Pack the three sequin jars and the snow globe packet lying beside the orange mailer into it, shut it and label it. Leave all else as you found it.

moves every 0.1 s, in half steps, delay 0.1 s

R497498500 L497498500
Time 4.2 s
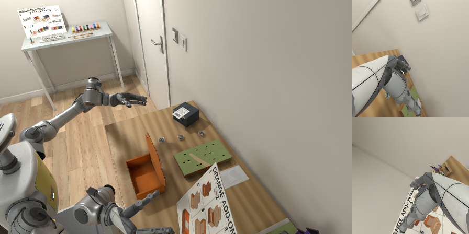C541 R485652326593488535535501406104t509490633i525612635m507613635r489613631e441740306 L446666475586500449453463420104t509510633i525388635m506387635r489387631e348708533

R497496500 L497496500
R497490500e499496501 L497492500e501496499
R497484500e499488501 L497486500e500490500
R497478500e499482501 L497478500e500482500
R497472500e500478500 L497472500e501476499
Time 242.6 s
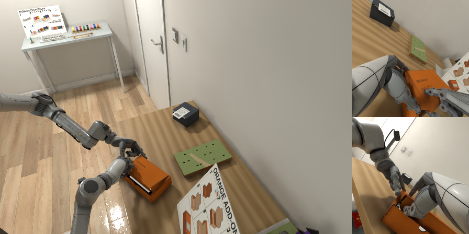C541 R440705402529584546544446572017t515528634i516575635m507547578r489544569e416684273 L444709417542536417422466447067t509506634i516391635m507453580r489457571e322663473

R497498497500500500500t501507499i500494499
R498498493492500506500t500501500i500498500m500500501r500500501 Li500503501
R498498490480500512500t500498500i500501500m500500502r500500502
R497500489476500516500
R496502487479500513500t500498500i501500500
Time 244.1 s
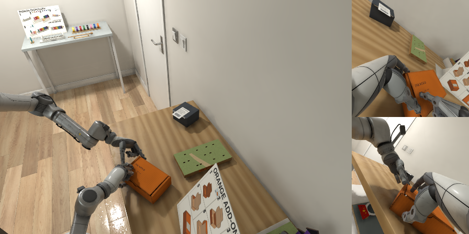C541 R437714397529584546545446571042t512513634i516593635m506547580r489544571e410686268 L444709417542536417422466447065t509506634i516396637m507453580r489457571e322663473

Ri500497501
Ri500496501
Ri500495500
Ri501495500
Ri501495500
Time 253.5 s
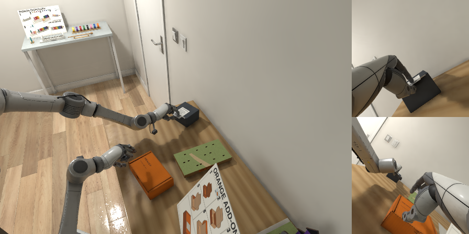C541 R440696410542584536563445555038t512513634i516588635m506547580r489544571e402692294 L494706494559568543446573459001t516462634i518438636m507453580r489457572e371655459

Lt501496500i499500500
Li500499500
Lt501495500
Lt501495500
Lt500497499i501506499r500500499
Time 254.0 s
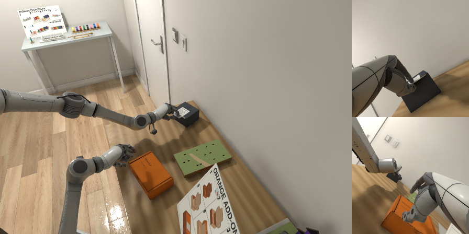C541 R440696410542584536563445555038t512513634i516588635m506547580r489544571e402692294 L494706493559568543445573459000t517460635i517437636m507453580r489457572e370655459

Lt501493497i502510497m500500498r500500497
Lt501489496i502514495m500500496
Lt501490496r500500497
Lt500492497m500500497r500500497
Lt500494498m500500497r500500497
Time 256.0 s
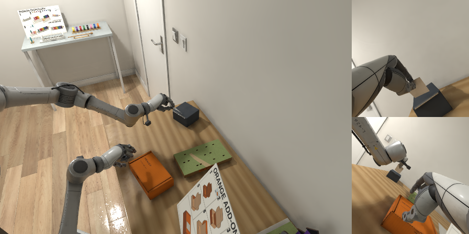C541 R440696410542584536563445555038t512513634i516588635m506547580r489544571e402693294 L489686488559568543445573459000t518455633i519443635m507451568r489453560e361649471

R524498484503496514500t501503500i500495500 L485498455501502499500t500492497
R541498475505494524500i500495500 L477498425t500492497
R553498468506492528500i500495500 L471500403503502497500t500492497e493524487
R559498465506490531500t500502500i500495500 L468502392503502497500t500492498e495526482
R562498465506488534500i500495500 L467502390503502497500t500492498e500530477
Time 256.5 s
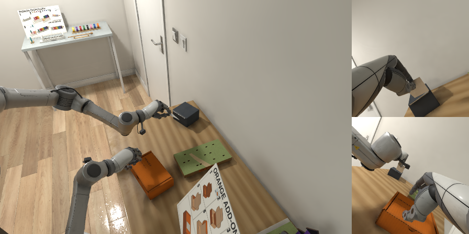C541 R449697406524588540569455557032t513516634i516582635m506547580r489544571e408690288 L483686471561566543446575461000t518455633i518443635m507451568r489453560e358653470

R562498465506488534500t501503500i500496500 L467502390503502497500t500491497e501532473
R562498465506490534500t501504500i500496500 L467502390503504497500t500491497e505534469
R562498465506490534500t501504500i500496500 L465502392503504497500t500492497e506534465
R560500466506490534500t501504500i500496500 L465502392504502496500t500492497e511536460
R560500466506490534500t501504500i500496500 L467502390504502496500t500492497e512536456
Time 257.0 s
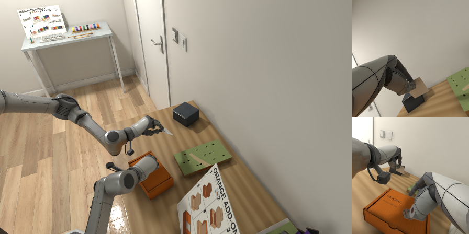C541 R465697397491588546574475562025t514521634i517576635m506547580r489544571e426678275 L475686442564564543447577464000t518455634i518443635m507451568r489453560e358661463

R560500466505488532500t500504500i499496500 L468502392501502496500t500492497e515536453
R560500466505488532500t500504500i499495500 L467502393503504497500t500492497e515534450
R559502468505490532500t501504500i500495500 L465502395503504497500t500492497e513534446
R550500474503492528500t500504500i500495500 L464502393503502497500t500491497e516532440
R536500479503494520500t501504500i501495500 L467500396501502496500t500491497e517530439
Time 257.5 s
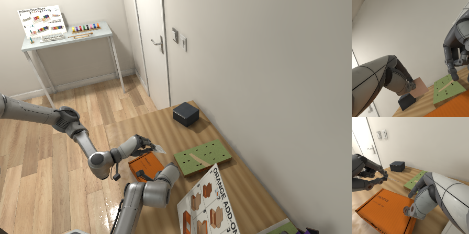C541 R480697389460578548572495569016t515527634i517569636m506547580r489544571e443657266 L466687413567561543449580468000t518455633i518443635m507451568r489453560e360671451

R521498487502498513500t500504500i500495500 L471502411t500491497e515526447
Rt501504500i501494500 L476500435501502499500t500491497
Rt500504500i500495500 L485498464t500491497
Rt500504500 L494500486t500491497
Rt501504500 L497500497t500491497
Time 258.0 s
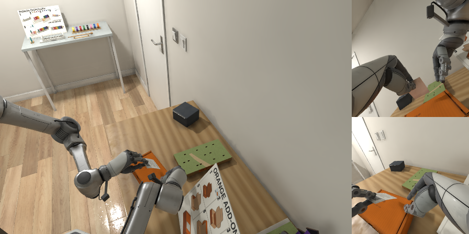C541 R484697386453574548571500570006t516532634i517562636m506547580r489544571e448651266 L461687395569559543450581469000t518455634i518443635m507451568r489453560e363677438

Rt501504500 Lt500491497
Rt501504500 Lt500491497
Rt501504500 Lt500491497
Rt501504500 Lt500491497
R494498503t500505499i501493498m500500499 L496500504t500491497
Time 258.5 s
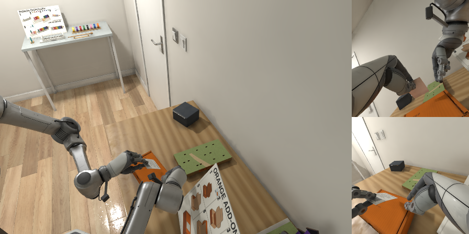C541 R484697387453574548571500570000t517538634i517561636m506547580r489544571e448651266 L461687395569559543450581469000t518455634i518443635m507451568r489453560e364677438

Rt500500501i500499500m501500500 L497500506t500491497
Rt500501499i500498499 Lt500491497
R496498501t500500501i500503501m500500501 Lt500491497
Lt500491497
L497500500t500491497i502509497
L499510504t500491497
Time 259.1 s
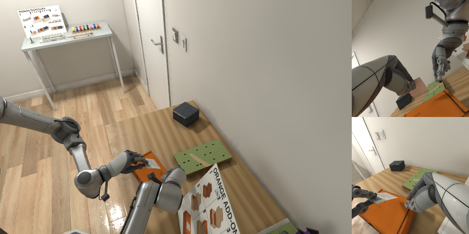C541 R483697387453574548571500570000t517541635i518560636m507547581r489544571e447651267 L461688396569559543450581469000t518455634i518443635m507451568r489453560e363677438

L503520508t500492497
L504526510t500492497
L502526510t500492497
L497526506t500492497
L494528500t500492497e499502499
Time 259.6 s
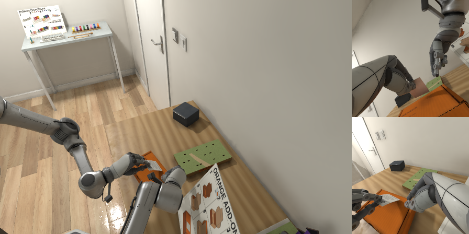C541 R483697387453574548571500570000t517541635i518560636m507547581r489544571e447651267 L462694398569559543450581469000t518455633i519443635m507451568r489453560e362678438

L489526495t500492497
L486524495t500492497
L484526493t500491497
R494498503 L486524492t500491497
R482504522 L486524492t501491497
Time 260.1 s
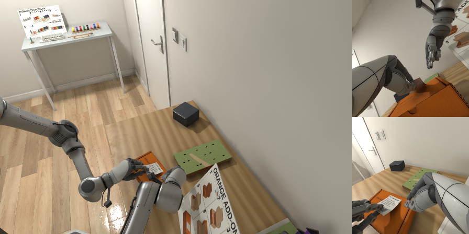C541 R483697387453574548571500570000t517541635i518560636m507547581r489544571e447651267 L460701396569559543450581469000t518455633i519443635m507451568r489453560e360680436

R467512543 L487520493t501492497
R457518556 L491512497
R457520559
R463524550
R471528536
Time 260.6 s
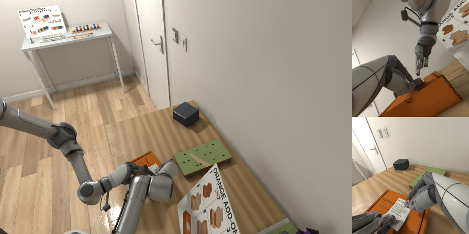C541 R475702399453574548571500570000t517541635i518560636m507547581r489544571e445657274 L458705395569559543450581469000t518455633i519443635m507451568r489453560e359682434

R482530519
R490528507
R494516503
R497508500
hold
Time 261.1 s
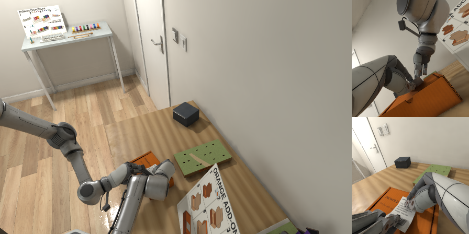C541 R472707403453574548571500570000t517542635i518560636m507547581r489544571e443662279 L458705395569559543450581469000t518455633i519443635m507451568r489453560e359682434

Rt500499500
hold
hold
R497510500t500499500 L497496500t500496498i500505498
R497512500i499501500 L497494500t500499500i500501500
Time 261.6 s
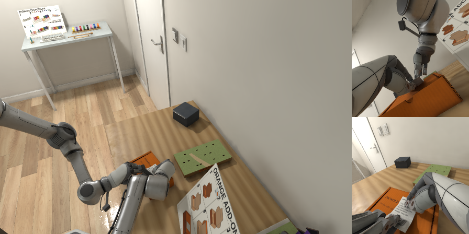C541 R472707403453574548571500570000t517541634i518560636m507547581r489544571e443662279 L458705395569559543450581469000t518455633i519443635m507451568r489453560e359682434

R497514500 L499492501t500501500i500499500
Rt500499500 L499492501
L497494500t500501500i500499500
L497494500499500499500i500498500
L496494501494500494500t499504499i499494500m500500501
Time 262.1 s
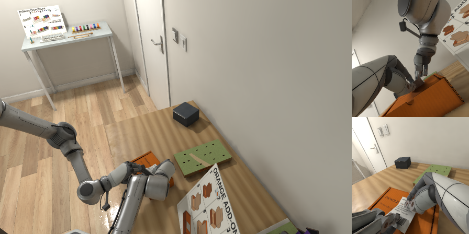C541 R472707403453574548571499570000t517540634i517559635m507547581r489544571e443662280 L458704395569559543450581469000t517458634i519442635m507451568r489453560e359681435

Ri499502500 L494496503487502490500t499507499i499493500m500499504r500502505
L493498504478500485500t499508499i499494500m500502507e490500507
L490498504473500482500t499506500m500502508r500501506
Ri500501500 L489498506473500482500t499504500i499498500m500501506r500501506
Rt500507498i501494498m500500498r500500499 L489498506473500482500r500501505
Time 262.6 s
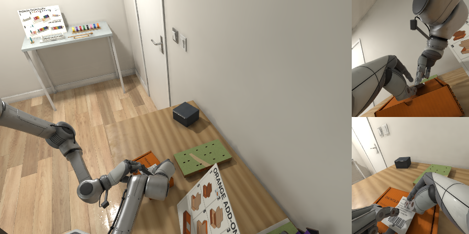C541 R472707403453574548571500570000t517540634i517560635m507547581r489544571e443662280 L458704395576557532459580456008t516468634i518435635m507453576r489455566e357682435

Rt501514495i502487495m500500496r500500497 L490498504471500481500m500500502r500501504
Rt502521492i503481492 L490500504471500481500t500499500m500500502
Rt502520492m500500497r500500497 L490500504474500481500t500498500
Rt502519493m500500497r500500497 L490500504477500483500t501497500m500500502e490504502
Rt502518493i503488494m500500497r500500497 L493500504481500488500
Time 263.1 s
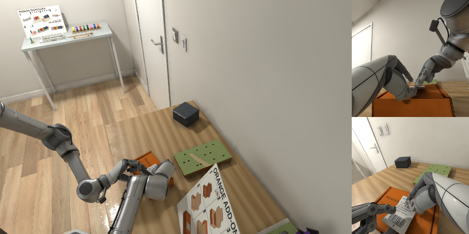C541 R471708403452574548571500570000t517542633i519553633m507547576r489544568e443662280 L457704396585549519473572437009t515469634i517434635m507453579r489456571e352684435

Rt501517494i502489495m500500497r500500497 L494500503486500492500t501497500
Rt501516494i501490495m500500497r500501497 L489498497t501497500
Rt501515495i499491496m500500497r500501497 L484494493
Rt501514495i501491496m500500497r500501497 L479492488
Rt501514495i501492496m500500497r500501498 L471488481t501498499
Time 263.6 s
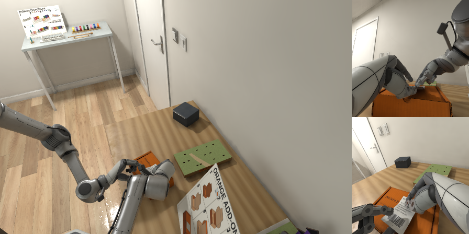C541 R472708403452574548571500570000t517542633i519554633m507547571r489545563e443662280 L455703396587546516477569431007t516466635i517434635m507453580r489456571e350685435

Rt499498501i498507502m500500509r500499509 L464480477499502499500
Rt499497501 L461476474
Rm500500509 L463476475t501497499e490504499
L473482482e496502499
Rt500501500i500498499 L487490493
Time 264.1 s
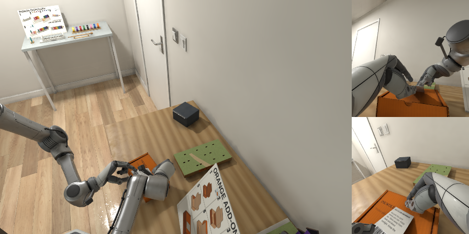C541 R472707403453574548571500570000t517543633i518559635m507547580r489544571e443662280 L447699390588545515476568431005t516464634i517434635m507453580r489456571e346687434

Rt500509497i501491497m500500497r500500497 L496498499
Rt501516494i502485494
Rt502518493i503484493m500500496r500500497 Lt500501500
Rt501516494i502486494m500500497r500500497
Rt501515494i502487494m500500497r500500497
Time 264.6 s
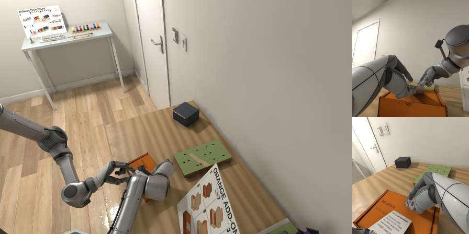C541 R471708403453574548571500570000t518545633i518556634m507547576r489544568e443662280 L446698389588546515476568431005t516464634i517434635m507453580r489456571e346687434

Rt501513495i502489495m500500497r500500497 L501500501t500501500
Rt499495502i499505502m500500502r500500505 Lt500501500
Rt499494502 L501500501t500501500
Rt499494502
Rt499494502m500500502r500500502
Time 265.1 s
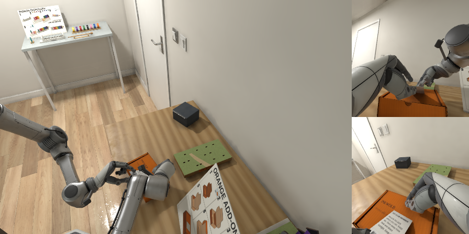C541 R472707403453574548571499570000t517544633i518558635m507547577r489544570e443662280 L447698390588546515476568431006t516466634i517434635m507453580r489456571e346687434

Rt499493502i500504501m500500502
Ri499504501m500500502
R497502497t498492502i499504501m500500502 L499500501503500503500
R499484496i499504501 L500498500510500507500t500501501
R505470480 L501496496517500511500
R512464456t500499500i500500501 L501494493524500515500
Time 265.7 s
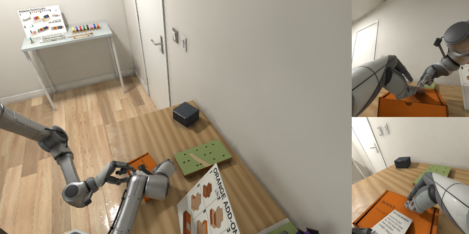C541 R472707403453574548571500570000t516538635i517561636m507547580r489544571e443662279 L447698390587547517475570433006t516466634i517434635m507453580r489456571e347687434

R516468437500502500500t501504499i500499500 L501494493527500518500t500499500e520490502
R520470433i500498499 L503496491527500518500
R520476442e510464452 L503496491527502518500
R516482454500500500500e509468464 L503498494527502518500
R508488472t500501500 L503496497527500518500
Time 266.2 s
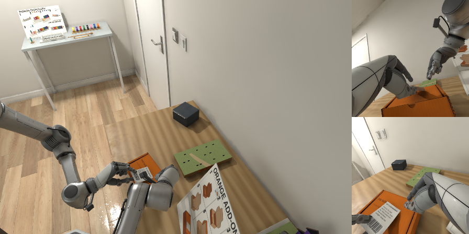C541 R477699388454574549572499569000t517540635i517560635m507547580r489544571e445655265 L448698388578555529462579452007t516466635i517434635m507453580r489456571e351685434

L501496496524500518500
L501498496520500514500t500499499
L500498497516500510500e518492501
L499498499509500505500
L497498500503500503500
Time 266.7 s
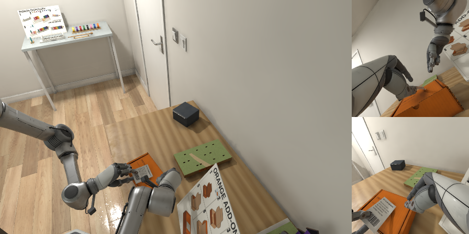C541 R478697384454574549572500569000t517541635i517560635m507547580r489544571e445652262 L448698387570558541451581469005t516465634i517434635m507453580r489456571e355683434

L497498500
hold
Lt500501500
hold
hold
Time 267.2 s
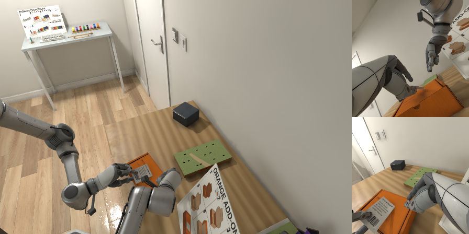C541 R479697384454574549572500569000t517541635i517560635m507547580r489544571e445652262 L448698387570559542450581470006t516465634i517434635m507453580r489456571e356683434

L497498500
L494498500t500500501
hold
hold
L499498501
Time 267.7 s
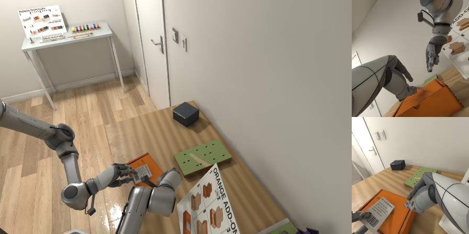C541 R479697384454574549572500569000t517541635i517560635m507547580r489544571e445652262 L448698387570559542450581470006t516466635i517434635m507453580r489456571e356683434

Lt500499500
Li500504500
hold
Li500504500
Li500504500
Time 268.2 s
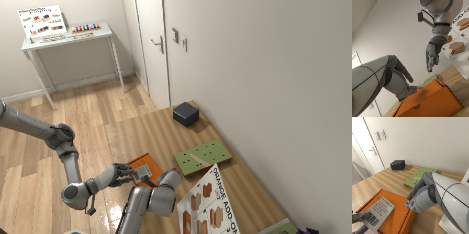C541 R479697384454574549572500569000t517541635i517560635m507547580r489544571e445652262 L448698387570559542450581470004t516465635i517437635m507453580r489456571e356683434

Li500504500
Li500504500
Li500505500
Lt500497499i500503500
Lt501493498i501504498m500500499r500500499
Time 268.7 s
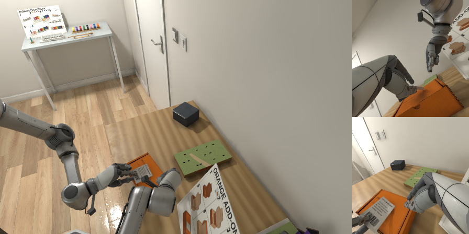C541 R479697384454574549572500569000t517541635i517560635m507547580r489544571e445652262 L448698387570559542450581470001t516465635i518442636m507453580r489456571e356683434

Lt501490497i501506497m500500496r500500497
Lt501492498
Lt500497499i500502499m500500497r500500497
Lm500500497r500500497
Lm500500497r500500497
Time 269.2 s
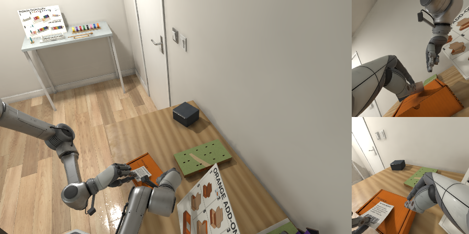C541 R479697384454574549572500569000t517541635i517560635m507547580r489544571e445652262 L448698387570559542450581470000t517459633i518445634m507453576r489456568e356683434

Lm500500497r500500497
L497496500t500497499m500500497r500499497
L499484501t500497500i501503499m500500497
L500470503t500497500m500499497r500499498
L501464504t500496499r500499499
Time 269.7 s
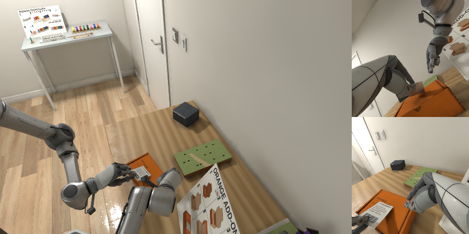C541 R479697384454574549572500569000t517541635i517560635m507547580r489544571e445652262 L448695387570559542450581470000t517459633i518445634m507453571r489455563e356683434

L501466504t500496499i501504499r500499499
L499478501t500496499
Lt499496499i500505498
Lt500496499i500506498m500500499r500500499
Lt500495499
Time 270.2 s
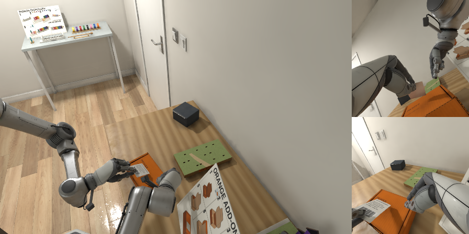C541 R479697384454574549572500569000t517541635i517560635m507547580r489544571e445652262 L449690388570559542450581470000t517459634i519445634m507452570r489454562e357682435

L500500503499502499500t500495498r500499499
L506502508493504496500t500494498i501506498m500500499
L512502517489508492500t500493498
L519504524481512488500t500493498e495484540
L523506528477516486500t500493498r500500499
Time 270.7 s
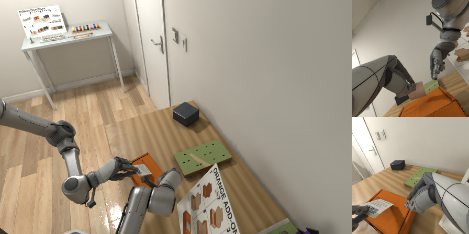C541 R479697384454574549572500569000t517541635i517560635m507547580r489544571e445652262 L451691390574558535452581467000t517459634i518446635m507452568r489453561e356681437

L523510528480514486500t500494498
L517512522484510488500t500494498
L512518514490508493500t500494498
L504526507t500494498
L497530500499500499500t500494498
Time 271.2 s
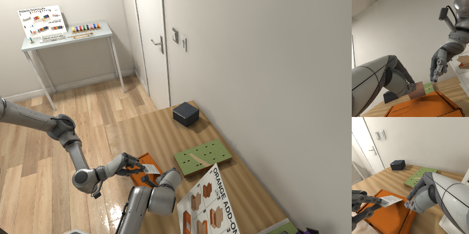C541 R479697384454574549572500569000t517541635i517560635m507547580r489544571e445652262 L457695394582555519456580460000t517459634i518446635m507452568r489453560e354678445

L491528495t500494498i501506498
L487528493t500494498e498504493
R496498504 L484526493t500493498
R483506523 L484524493t500493498
R471512544 L487522493t500493498
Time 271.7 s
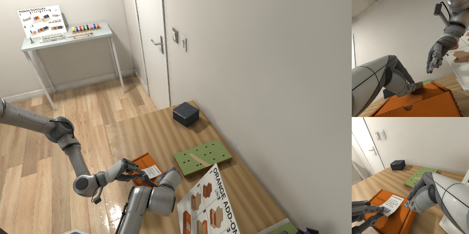C541 R478698385454574549572500569000t517541635i517560635m507547580r489544571e445652262 L455703393582554519456580460000t517459634i518446635m507452568r489453560e353680443

R462518557 L491512497t500493498i501507497
R462520560 L494504500t500493498
R467526549 Lt500493498
R475530534 Lt500493498
R486530517 Lt500493498i501506498
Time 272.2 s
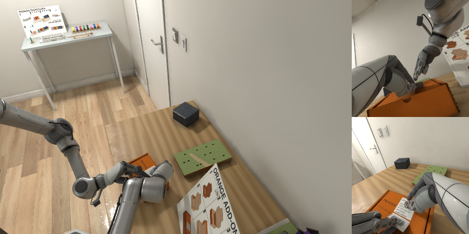C541 R470704399453574548572500569000t517541635i517560635m507547580r489544571e442661273 L454705392582554519456580459000t517459634i518446634m507452568r489453560e352681441

R494526506 Lt500493498
R497516500 Lt500493498
Lt500493498
Lt500492498i501507498
Lt500492498
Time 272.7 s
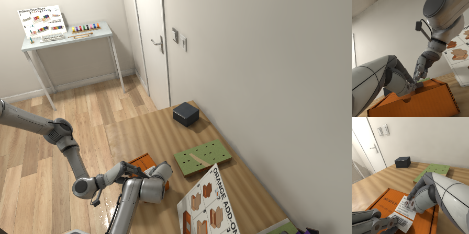C541 R469707400454574549572499569000t517541634i517560635m507547580r489544571e440664276 L454705392582554519456580460000t517459634i518446635m507452568r489453560e352681441

Lt500494498i501505498
L500496500t500498499i500502499
Ri500500501 L501494501t500500499i500499500
L503494503t500501500
L500494503499500501500i500499500
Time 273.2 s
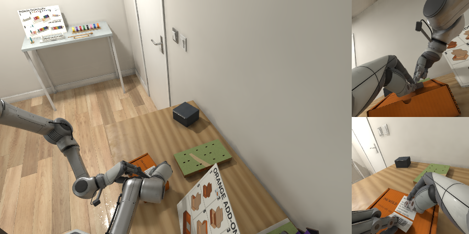C541 R469707400454574549572500569000t517541635i517560636m507547580r489544571e441664276 L454705392582554519456580460000t517460634i518446635m507452568r489453560e352681442

L500496503492502506500t500501500i500498500
L501496504486502512500t500503500i500496500
L502498507479500516500t499507500i499490500m500501503r500501503
Ri499502500 L502498507476500519500t499509500m500503505r500501505e496494513
L503498508475502520500t499509500i499492500m500501507r500501507
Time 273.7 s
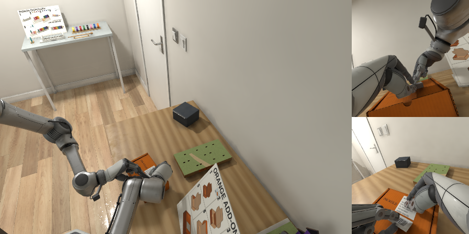C541 R469707400454574549572499569000t517541635i518559636m507547580r489544571e441664276 L455705393576564511448570450002t516464634i518439635m507452570r489454561e350681443

L504498510474502522500r500501506
L502500507472504520500m500500503r500501505
Ri500502500 L502500507472504520500m500500502r500502504
Rt500500499 L502498507474504522500m500500502e500488520
L500500506476504519500t500501501i499500501m500500502
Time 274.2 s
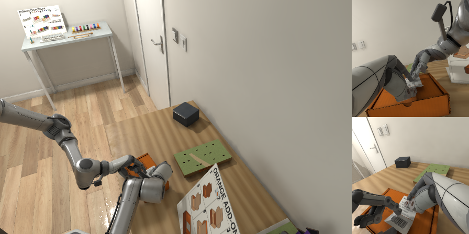C541 R469707400454574549572499569000t517541634i517560635m507547580r489544571e441664276 L455706394562578490435544438010t515470634i517433635m507454576r489456570e349679447

L500498506482504513500t500500501m499500502
Ri500501500 L500498503487502510500m499500502
Rt500506498i500495498m500500499r500500498 Lt500499500m500499502
Rm500500497r500500497 L499498501499500501500t500498500
Ri501495499 Lt500498500
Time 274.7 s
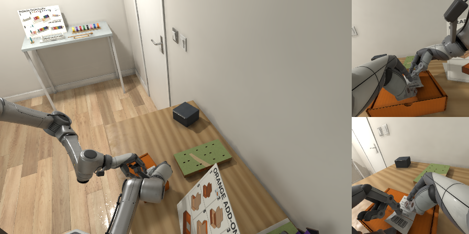C541 R469707400454574549572500569000t517541633i518558634m507547579r489544570e440664276 L455706394554581479430529434010t515470635i516433636m507453579r489457571e349677450

Rt500505499m500500498r500500498 Lt500498500
Rt500505499m500500499 L499500499
Rt500505499 L497500497
Rt500504499m500500499 L496500499
Rt500504499 L494500497
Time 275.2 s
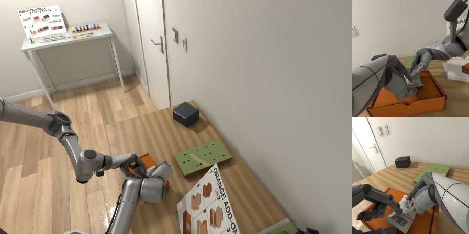C541 R469707400454574549572500569000t517542633i518556634m507547577r489544568e440664276 L455706394554581479430529434008t516467634i516433636m507453580r489457571e348677450

Rt500504499 L494500497
Rt500505499r500501499 L494500497
Rt500504499m500500499 L494500497t500499500
Rt500504499 L494500497
Rt500498501i499504501m500500504r500499504 L494500497e503496506
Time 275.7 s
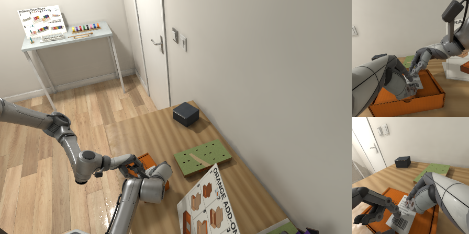C541 R469707400454574549572500569000t517542633i518556634m507547575r489544567e440664276 L454706393554581479430529434007t516467634i516433636m507453580r489457571e348678450

Rm500500505 Lt500499500e503494506
L499498501
Rt499498501
Ri500502501
L497498500t500498500i500503500
Ri499502501 L486492492508500497500t501495500i501506500
Rt499497501 L473486482520498494500t501495500
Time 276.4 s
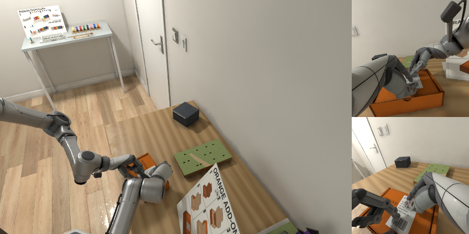C541 R469707400454574549572500569000t517542634i518560635m507547580r489543571e441664276 L453706392554581479430529434006t516465634i517434636m507453580r489457571e348677450

L466488475529496490500t500496499i501506498
L463496472535494489500t501486495i502515494m500500498r500499498e506518470
R496504501 L461502471537494488500t500499500i500502500m499500500r500500501e509516467
R497500503499502501500i499503500 L464504471537496488500t500492498i501507498m500500499r500500499e509516467
R499496507497502503500 L473514476537496488500t501483493i503516493m500500497r500500497e509514467
